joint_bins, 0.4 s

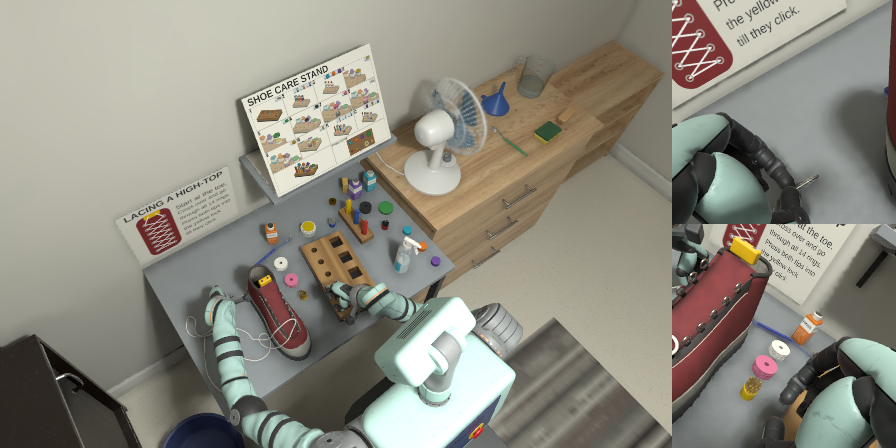R joints 31 11 -30 131 47 -128 96, 451 -47 144, 11 26 -96, 99 -6 10, 6, tips 15 26 91, 15 53 92, 5 36 62. L joints 54 26 -24 60 54 -63 48, 701 172 31, 3 -30 -95, -100 -7 -1, 0, tips 15 -31 90, 16 -44 92, 6 -37 57. Torso joints 233. Base. Camera -18 365 1505, 42 -36 -83, -62 -78 3

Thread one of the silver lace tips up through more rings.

132 138 110 126 99 157 125 19 128 128 128 128 128 128 128 128 128 92 155 146 205 160 112 133 2 128 128 128 128 128 128 128 128 128 128 128 128 128
